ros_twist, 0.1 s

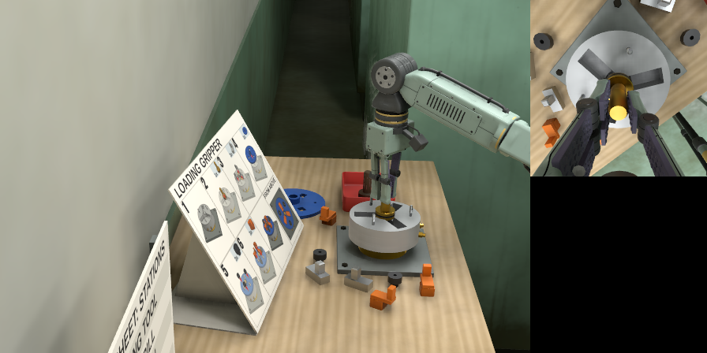R 595 279 1003, 0 0 -100, -47 -88 0, 18. Base. Camera 289 1679 1656, 34 -85 -40, -93 -38 0

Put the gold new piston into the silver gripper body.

twist: {linear: {x: 0.000, y: 0.000, z: 0.000}, angular: {x: 0.00, y: 0.00, z: 0.00}}
gripper: {position: 0.009}
cmd_vel: {linear: {x: 0.000, y: 0.000}, angular: {z: 0.00}}
